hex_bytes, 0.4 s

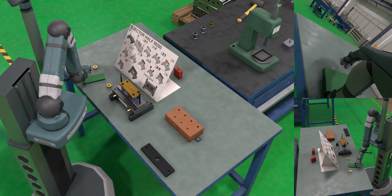R -379 1383 1496, 5 95 29, 16 -30 94, 72, tips 14 3 124, 24 89 126, 7 90 126. Base. Camera 1411, 0 72 69, 100 1 0

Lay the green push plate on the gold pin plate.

90D9518638058177914628168057FD800800800800800800800800800
